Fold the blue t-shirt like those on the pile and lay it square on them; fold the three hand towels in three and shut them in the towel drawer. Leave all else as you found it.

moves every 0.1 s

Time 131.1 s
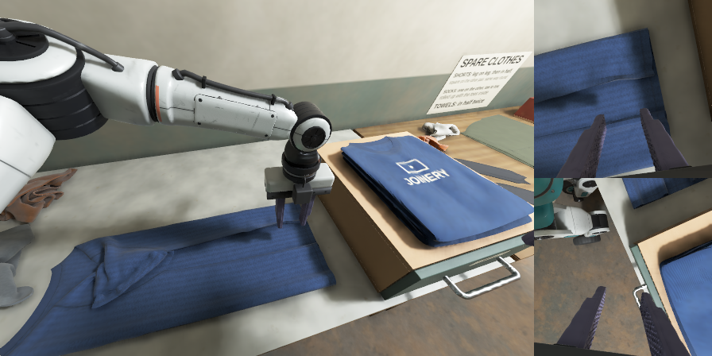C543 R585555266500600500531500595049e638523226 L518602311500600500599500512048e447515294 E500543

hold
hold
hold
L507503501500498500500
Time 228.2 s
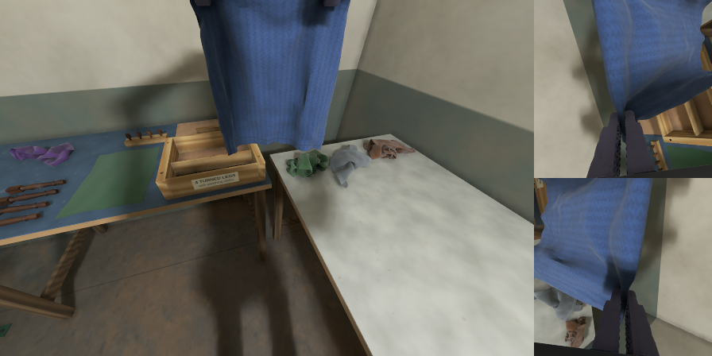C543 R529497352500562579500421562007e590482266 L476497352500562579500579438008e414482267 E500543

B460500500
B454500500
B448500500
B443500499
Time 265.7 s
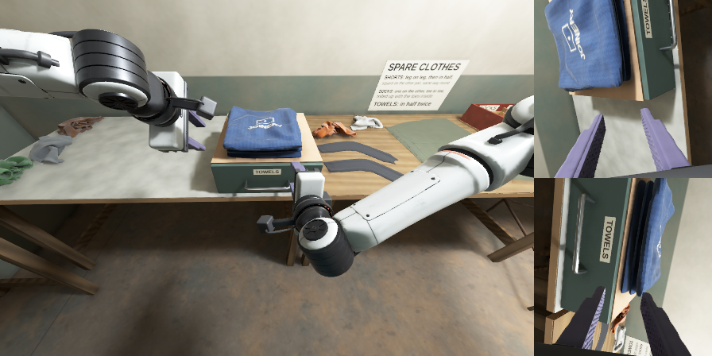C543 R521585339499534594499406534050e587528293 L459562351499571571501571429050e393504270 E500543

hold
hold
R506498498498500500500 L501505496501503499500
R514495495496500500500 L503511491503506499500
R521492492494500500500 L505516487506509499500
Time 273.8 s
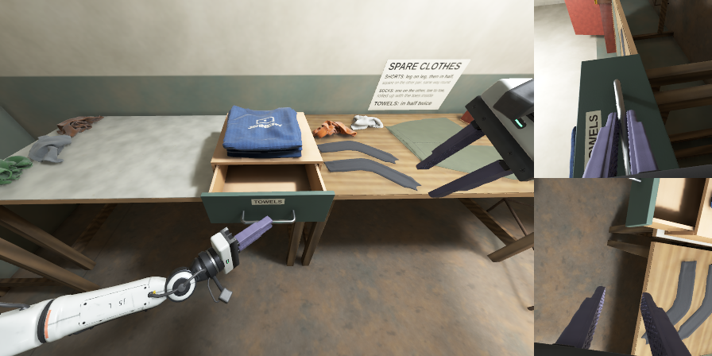C543 R584564311500594534499466594050e636523238 L504620323576507565496600494013e389589249 E500543

L500497492
L500499488
L500501485
L500501484
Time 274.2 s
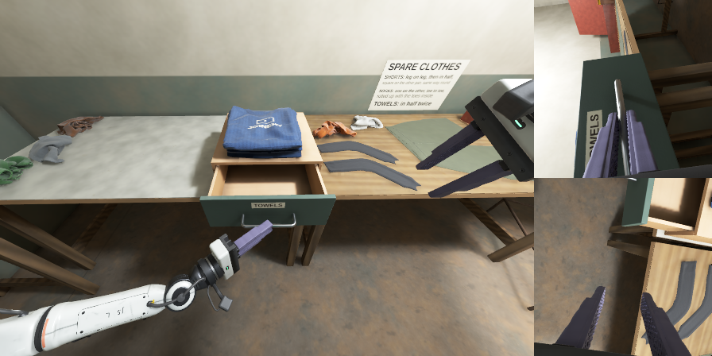C543 R584564311500594534499466594050e636524238 L504620319575504565497600497012e389590248 E500543

L500501483
L500501482
L500501482
L500501482
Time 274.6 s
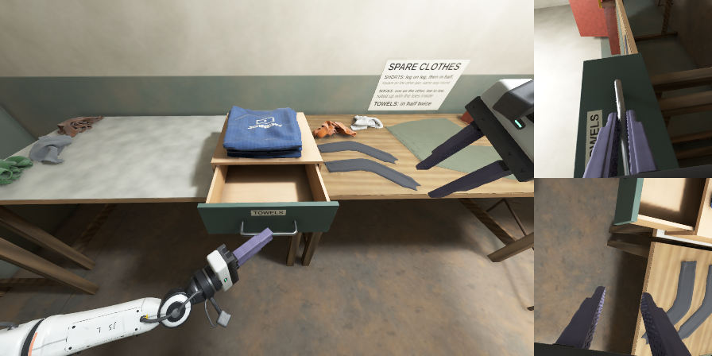C543 R584564311499594534499466594050e636524238 L504620312576504565497600497012e388590245 E500543

L500501482
L500501481
L500501481
L500501480
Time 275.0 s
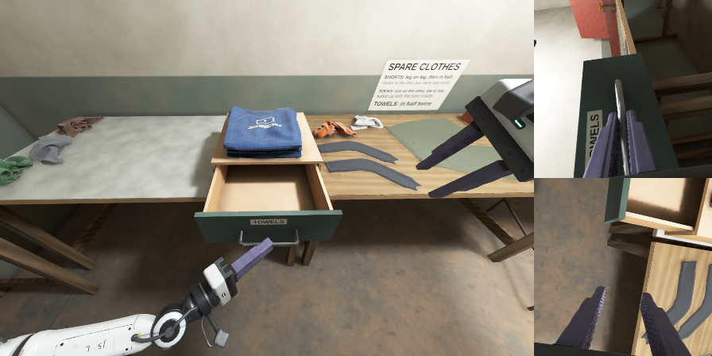C543 R584564311499594534499466594050e636524238 L505620305576504565497600497012e387590241 E500543

L500501480
L500501479
L500501478
L500501477
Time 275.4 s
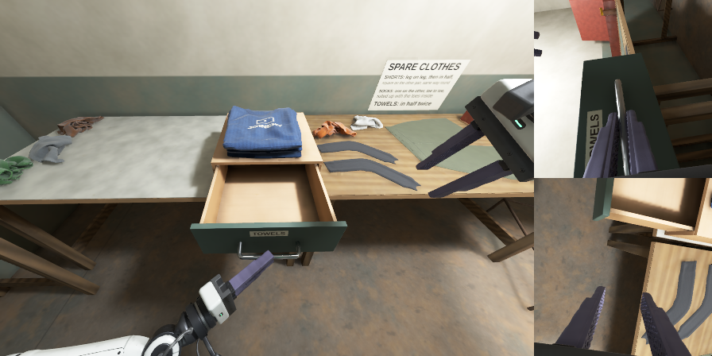C543 R584564311499594534499466594050e636524238 L505620296576504565498600497012e385590237 E500543

L500501480
L500501484
L500501490
L500501495
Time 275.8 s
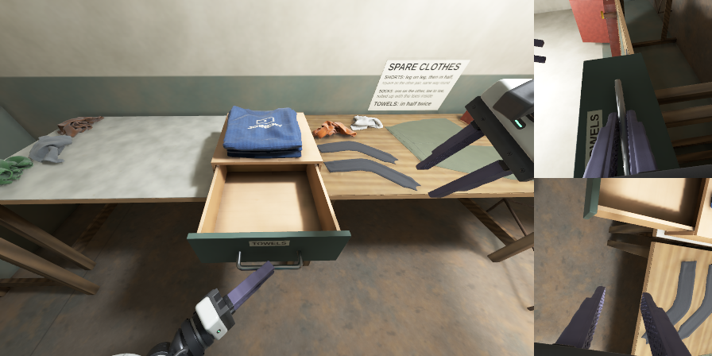C543 R584564311500594534499466594050e636524238 L505620290576504565498600497012e385591234 E500543

hold
hold
L499501499500500502534
hold
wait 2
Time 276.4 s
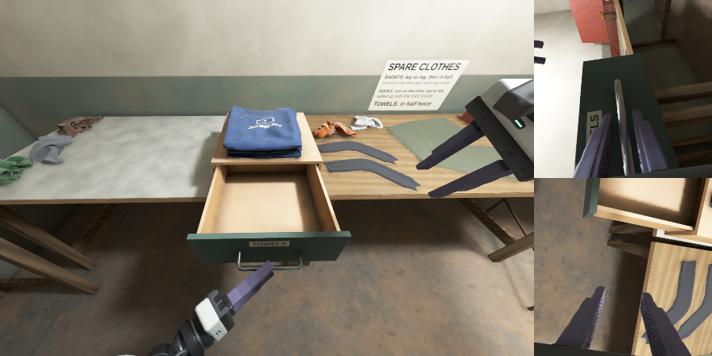C543 R584564311500594534499466594050e636524238 L505620290576505565497600497037e384590233 E500543

hold
hold
hold
hold
L495500494
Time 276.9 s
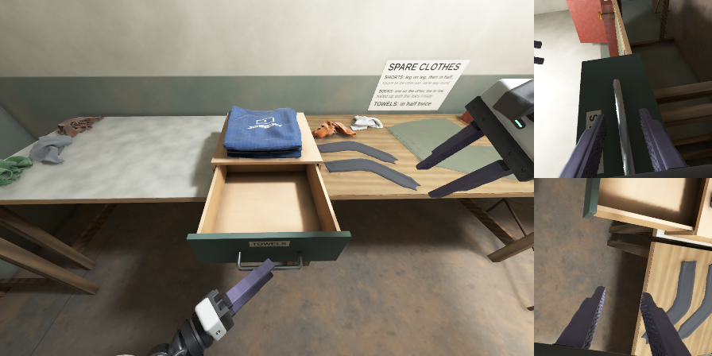C543 R584564311500594534499466594050e636524238 L505620290575505565496600497046e384590233 E500543

L488500487
L480500482
L475499481
L471499487499500501500
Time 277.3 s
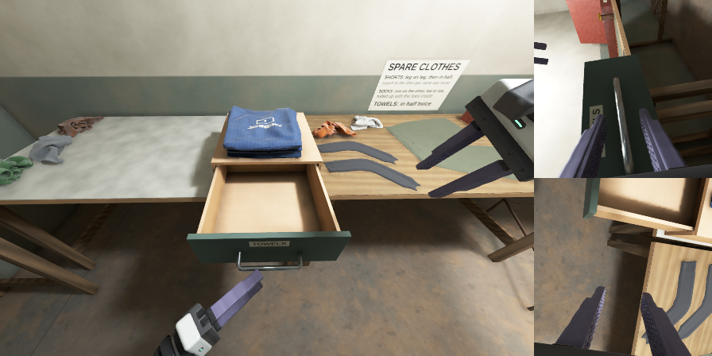C543 R584564311499594534499466594050e636524238 L498620284575506565496600497046e378584230 E500543

L469499494498500502500
L467497498497500503500
L465495498497500503503
L464494498497500503500
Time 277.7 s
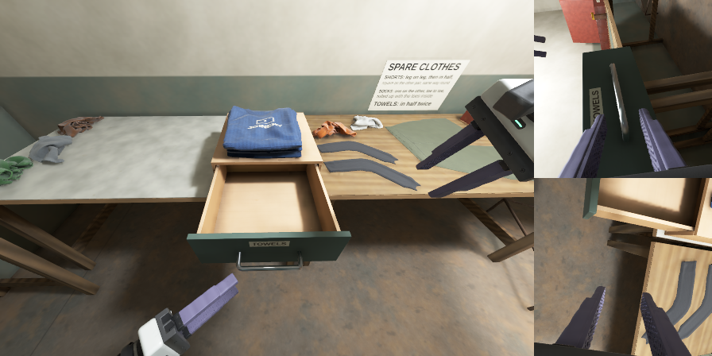C543 R584564311499594534499466594050e636524238 L481619281575512565491599492046e370568227 E500543

L463494498497500503500
L463492499497500503500
L463491499498500504500
L464490499498500504500
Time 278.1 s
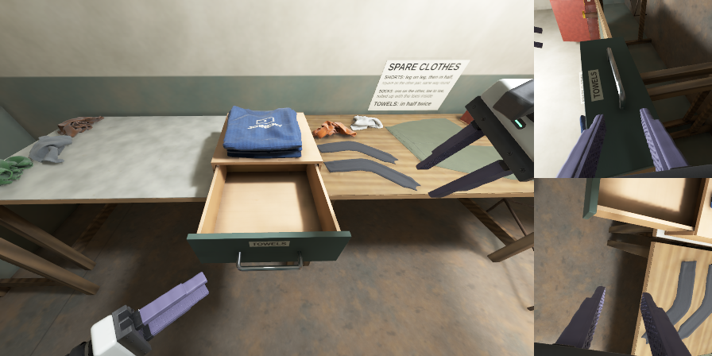C543 R584564311500594534499466594050e636524238 L465615280574519564485598488049e364548223 E500543

L465491499497500503500
L468490500497500503500
L470489500496499503503
L471488501493497503500e506460488
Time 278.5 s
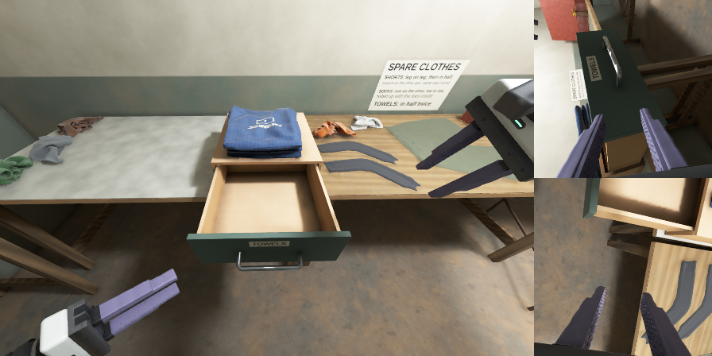C543 R584564311500594534499466594050e636524238 L450611280573527563480596482049e365529219 E500543

L472487503489495503500
L473485505488494503500
L475483506488494503500
L475481508488495503500
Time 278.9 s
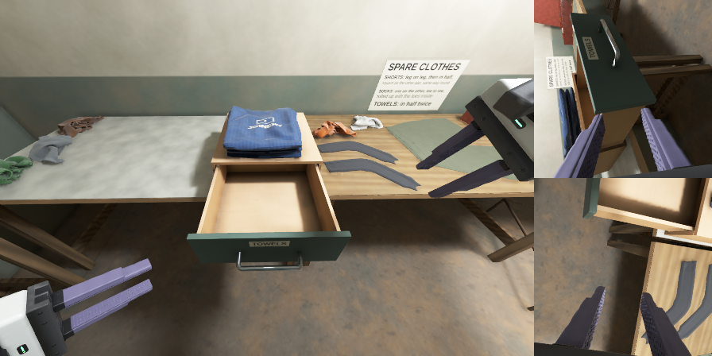C543 R584564311500594534499466594050e636524238 L438604282566542563478590463052e370509214 E500543

L476479510488495504500
L477478511487494504500
L479478511488494503503
L484482510491495502500
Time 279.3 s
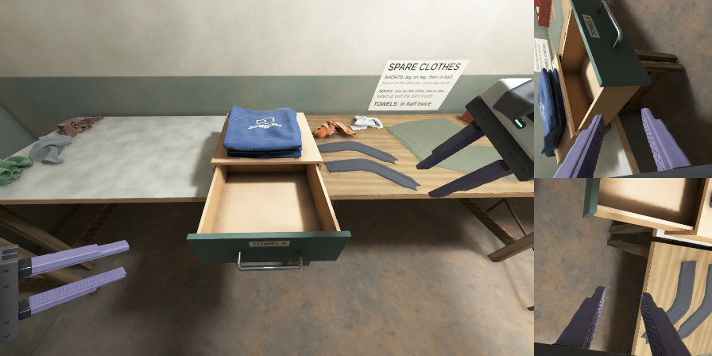C543 R584564311500594534499466594050e636523238 L427594286558557558476580445052e385487217 E500543

L489487507494496501500
L494493504497498500500e511490502
Le502498499
L499500500500500500500
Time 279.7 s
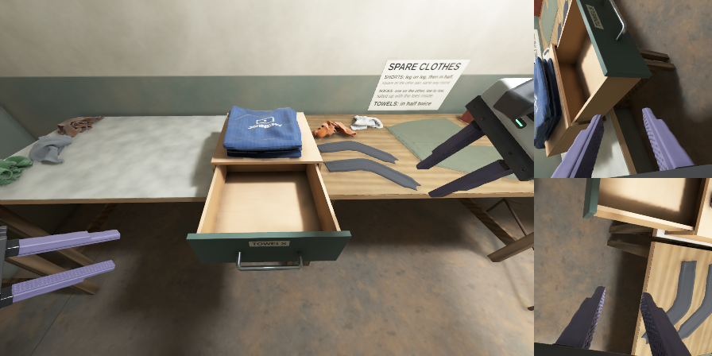C543 R584564311500594534499466594050e636523238 L425591288555562556477576439055e391481219 E500543

hold
L500500500
hold
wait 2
L500499502501499500500
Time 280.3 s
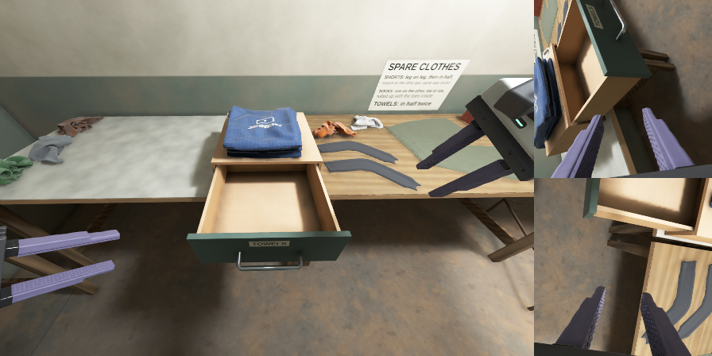C543 R584564311500594534499466594050e636523238 L424591288555562556477576439055e391480220 E500543

L499498504502498499500
L497497506502497498500
L495495509503495498500
L495493511504494497500
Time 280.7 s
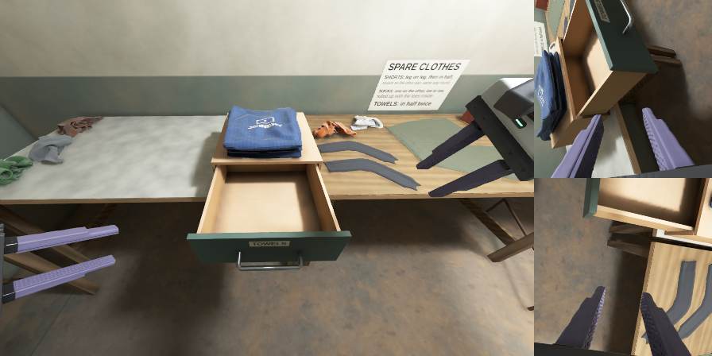C543 R584564311500594534499466594050e636524238 L423589291553558561482579441055e389482217 E500543

L494492512504493497500e495505493
L492492515505491496500e494506493
L490491516505490495500e491510490
L488490517506489495500e490512487
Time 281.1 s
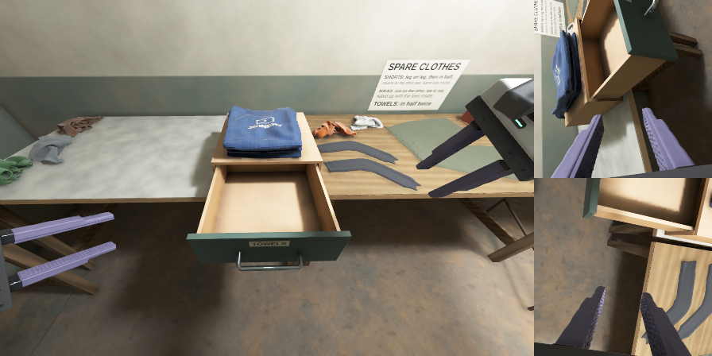C543 R584564311499594534499466594050e636524238 L420586297548550572495583445055e386485213 E500543

L487490518506488494500
L486490518505487493500
L484490518505487492500
L483492516505486492500
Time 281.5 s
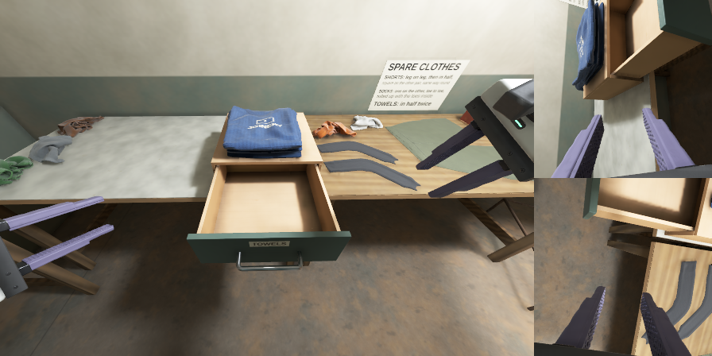C543 R584564311499594534499466594050e636524238 L414581305538539584514587453055e381492208 E500543

L483493516504485491500e488522486
L484495515503485490500e488524488
L485498514502486489500e488525491
L486502513501487488500e487527492
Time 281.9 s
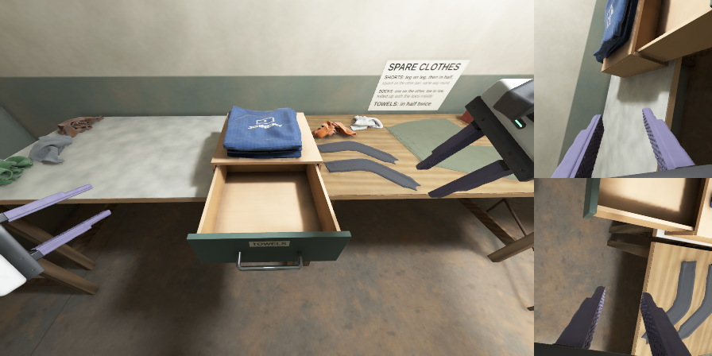C543 R584564311499594534499466594050e636524238 L406579312524530592537585463055e376502203 E500543

L489504513500487487500e487528494
L494507512499488486500e488528497
L499510512497490486500e489528500
R500500500 L503512512495492486500e490526502
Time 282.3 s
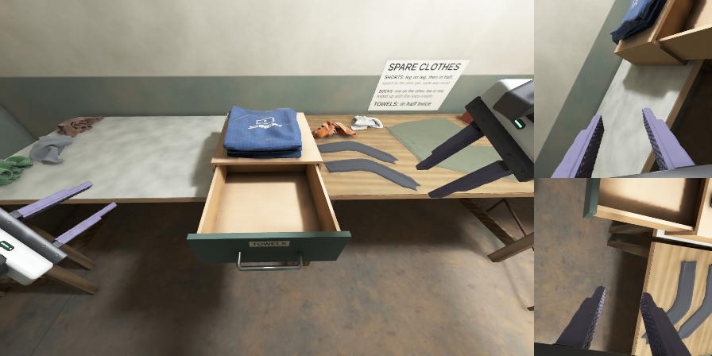C543 R584564311499594534499466594050e636524238 L404582318514528595560574470055e370515202 E500543

L505513512495493486500e491527506
L503513512495493488500e492524508
L500512513494493490500e494521510
L499513514493494491500e494518510
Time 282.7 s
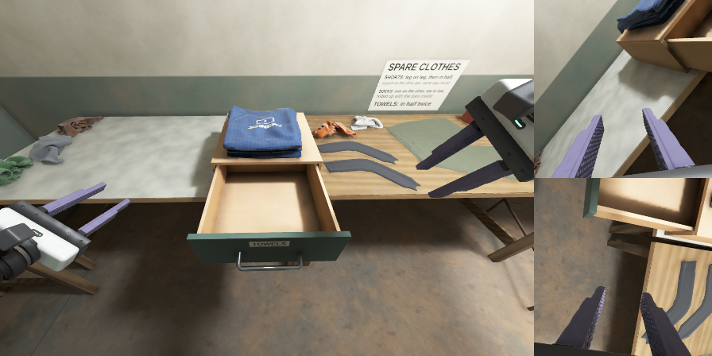C543 R584564311499594534499466594050e636524238 L405588324509533594575559471055e367526205 E500543

L502513514493496491500e495517512
L506512513493497491500e496516514
L510511512492498491500e496515513
L515509512492500491500e497514515
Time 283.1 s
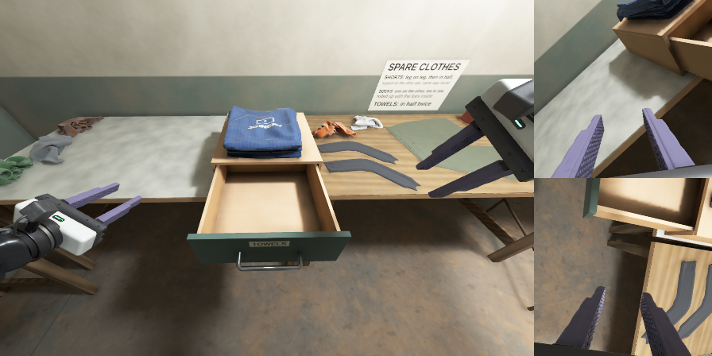C543 R584564311500594534499466594050e636524238 L408593330510542590584545469055e365533211 E500543

L520507512492501490500e497513517
L523505511493502490500e498511518
L526502510493504490500e499509518
L528499510493505490500e499508518
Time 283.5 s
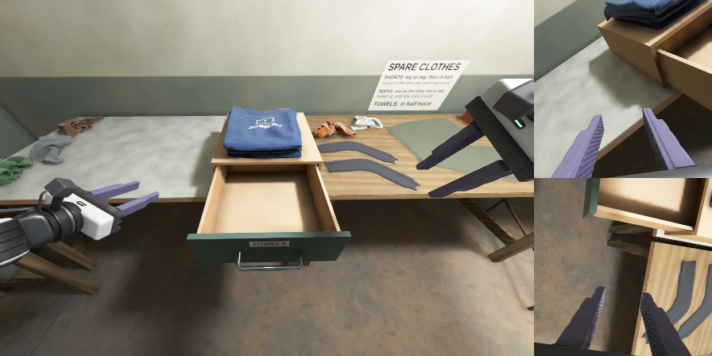C543 R584564311500594534499466594050e636524238 L418595335520550584588528462055e364538219 E500543

L527496511494504490500
L519494513493500491500
L510492515490496493500
L505491514488495494500
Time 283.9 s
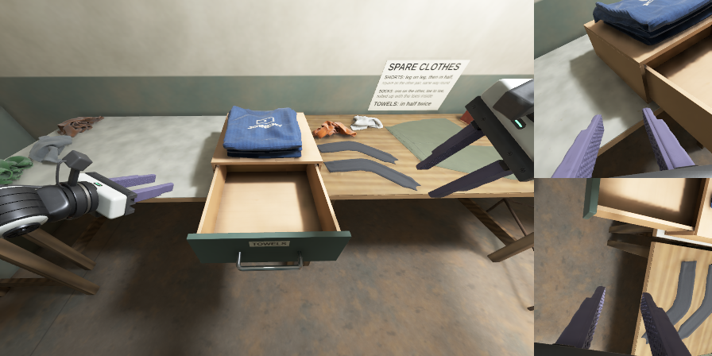C543 R584564311500594534499466594050e636524238 L426593341528556578591511460055e364541228 E500543

Re500500499 L505491509487496496500e503496523
L504490504486497499500e504492523
Re500500500 L502487499485499503500e505489524
L502487492484503506500e505489521
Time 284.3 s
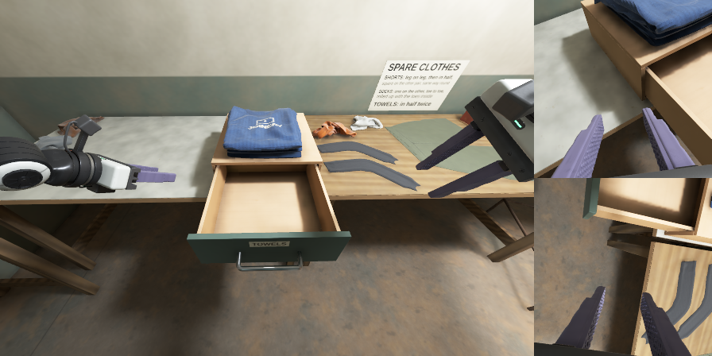C543 R584564311500594535499465594050e636524238 L428588343526571566593501462055e366539238 E500543

L502485486485505507500e505487517
L500484481486506508500e505486515
L494484480487507510500e505487513
L489486480489508511500e504488509
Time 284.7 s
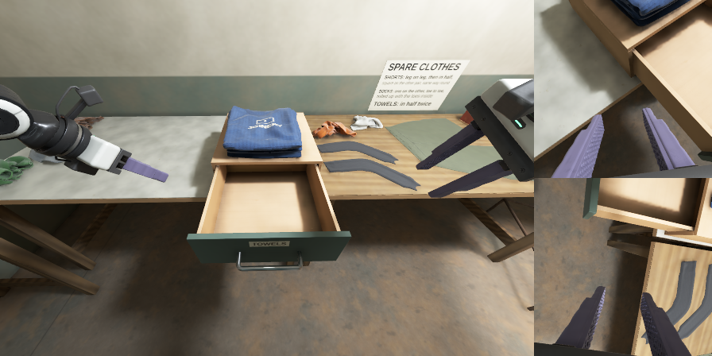C543 R584564311500594534499465594050e636523238 L427581335521586547588504453055e368533245 E500543

L486488480490507511500e503489506
L485488480491507510500e503491505
L486487481492507510500e503490504
L487487482492506509500e503490504
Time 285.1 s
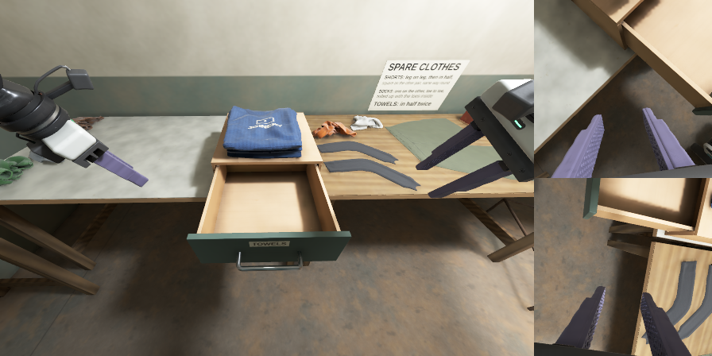C543 R584564311500594534499466594050e636524238 L421575326511594532581510442055e369529246 E500543

L488488483493505508500e502491502
L489489484494505507500
L491490486494505505500
L493491489495504504500
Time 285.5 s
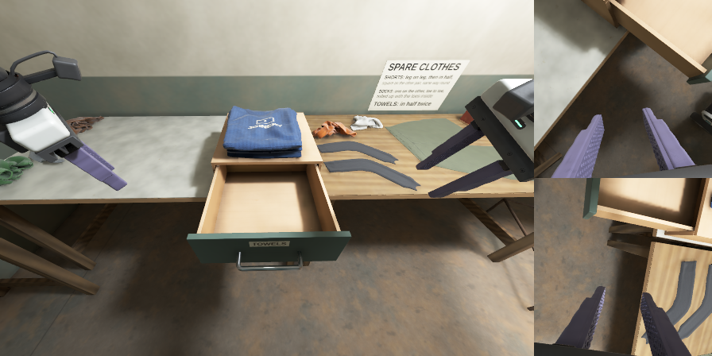C543 R584564311500594534499466594050e636524238 L416570319504597523575512435055e370526247 E500543

L495493490496503504500
L496494492497502503500
L497495495498502502500
L498498498
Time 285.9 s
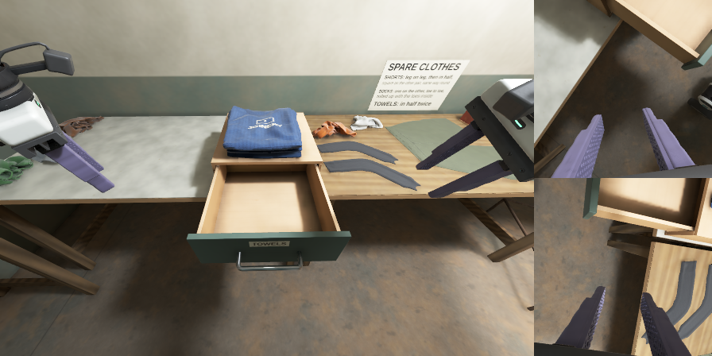C543 R584564311500594534499466594050e636524238 L414567316500598518572513431055e370524247 E500543

hold
hold
L500500500 B500500501
B500500505
B500500513
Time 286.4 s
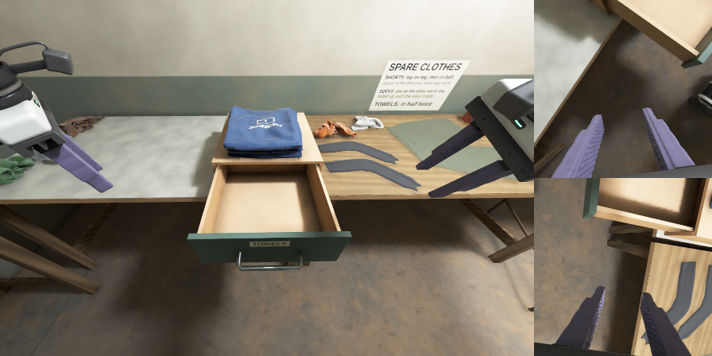C543 R584564311499594534499466594050e636524238 L414567316500598518571513431055e370524247 E500543

B500500522
R499500500 B500500530
L499500499 B500500537
R499500501 B500500544
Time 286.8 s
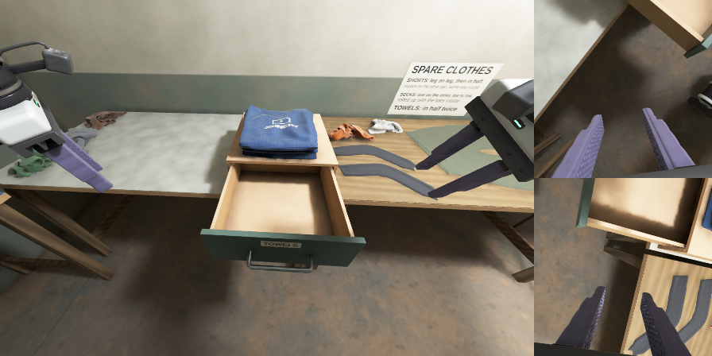C543 R584564311499594534499466594050e636523238 L414567315500598518571513431055e370524247 E500543

B500500550
B500500557
B500500563
L499500500 B500500567
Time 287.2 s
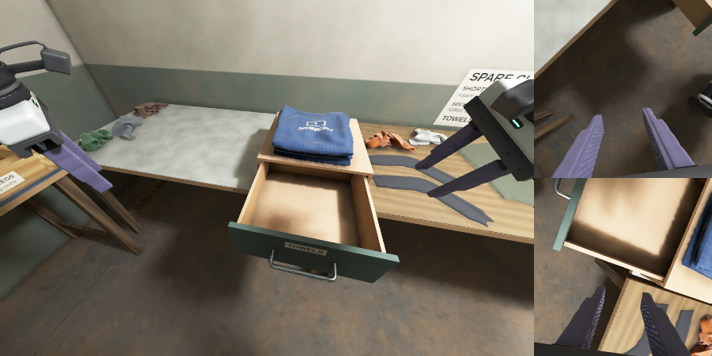C543 R584564312500594534499466594050e635523242 L414567315500598518571513431055e369524244 E500543

B500500571
B500500575
B500500578
R499500500 L500500499 B500500580
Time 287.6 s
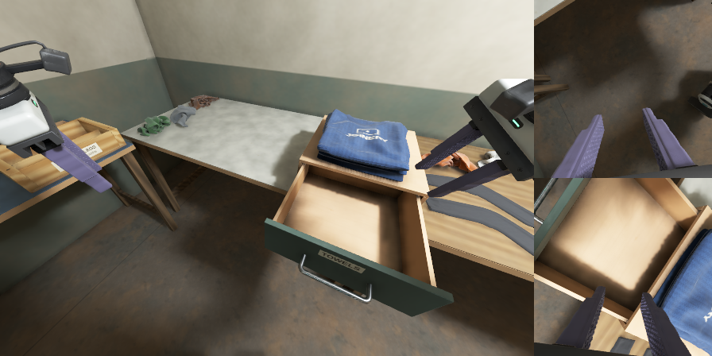C543 R584564312500594534499466594050e635523243 L414567315500598518572513431055e369525243 E500543

B500500580
B500500580
L500500500 B500500580
B500500579
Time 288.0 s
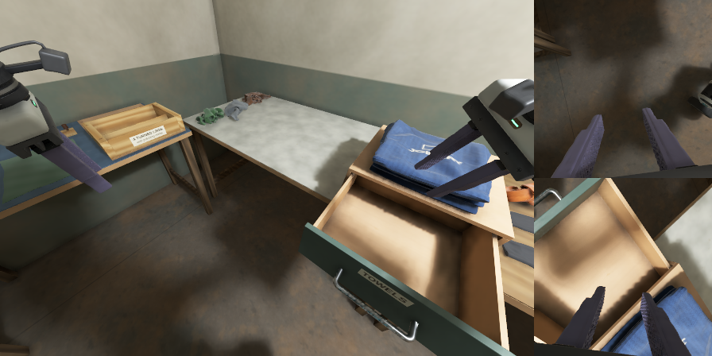C543 R584565312500594534499466594050e636523239 L414567315500598518571513431055e370525247 E500543

B500500576
B500500572
B500500569
B500500564
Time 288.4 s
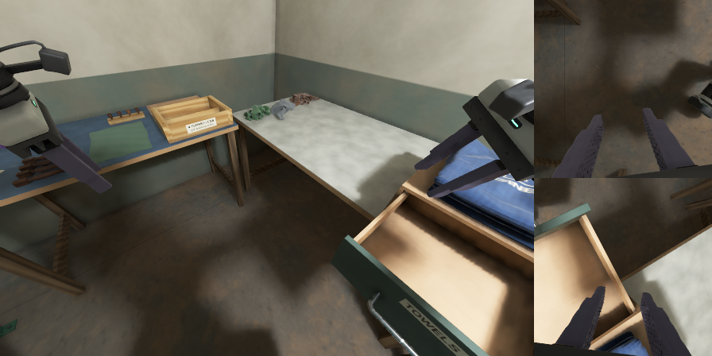C543 R584565312500594534499466594050e636523239 L414567315500598518571513431055e370525247 E500543

B500500559
B500500553
R501500500 B500500546
L501500501 B500500539
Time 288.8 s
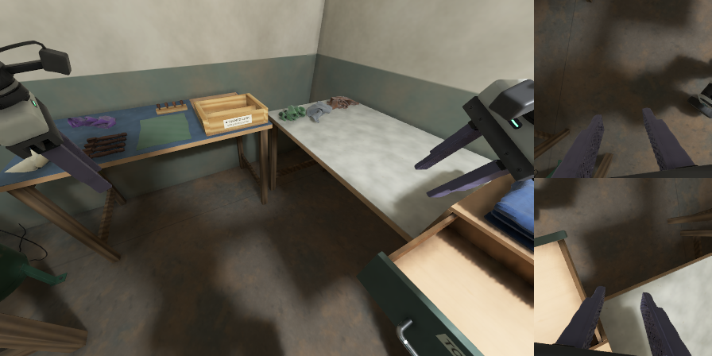C543 R584564312500594534499466594050e636523239 L414567315500598518571513431055e370525247 E500543

R501500499 B500500532
B500500525
B500500516
R501499500 L501500500 B500500508
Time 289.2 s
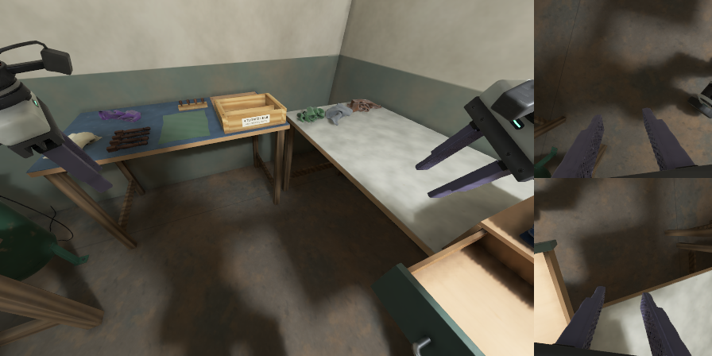C543 R584564311500594534499466594050e636523238 L414567315500598518571513431055e370524247 E500543

R501500500 B502500502
B508500500
B515500500
L500501502499500500500 B523500500
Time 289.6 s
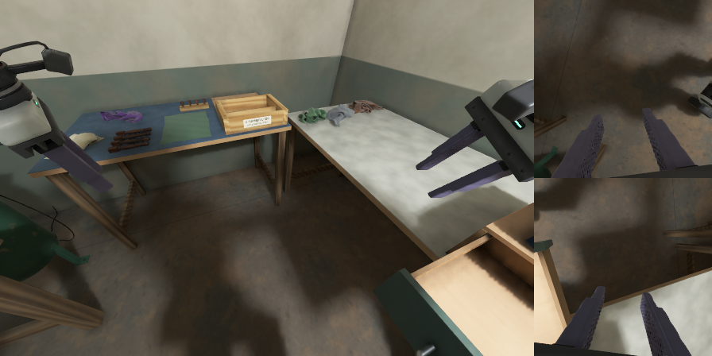C543 R584564311500594535499465594050e636524239 L414567316500598518571513431055e370524248 E500543

B530500500
B537500500
B543500500
B549500500
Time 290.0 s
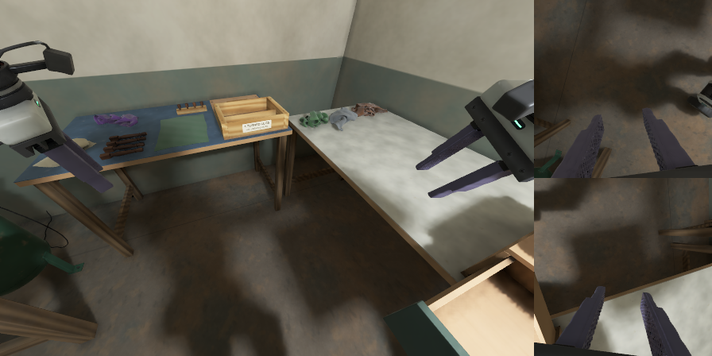C543 R584564311500594535499465594050e636524238 L414567316500598517572512431055e370524248 E500543

B554500500
B559500500
B562500500
B565500500
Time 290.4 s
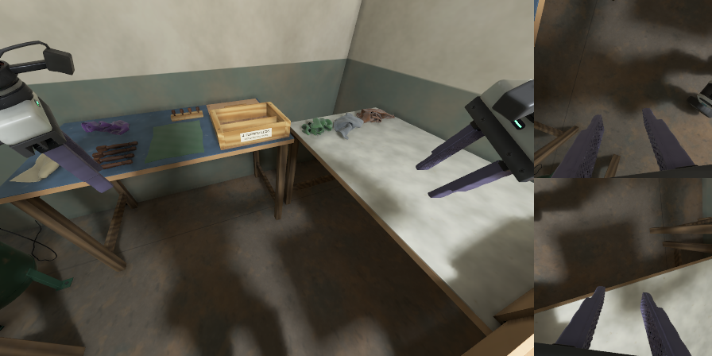C543 R584564311500594535499465594050e636524238 L414567316500598517571512431055e370524248 E500543

B568500500
B569500500
B570500500
B569500500
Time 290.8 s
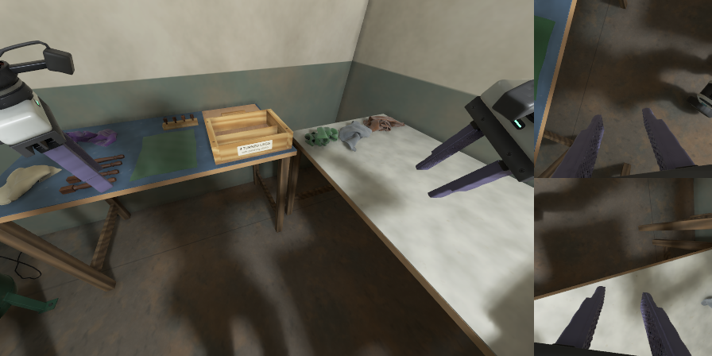C543 R584564311500594534499466594050e636524238 L414567316500599517571512431055e370524248 E500543

B568500500
B567500500
B564500500
B560500500
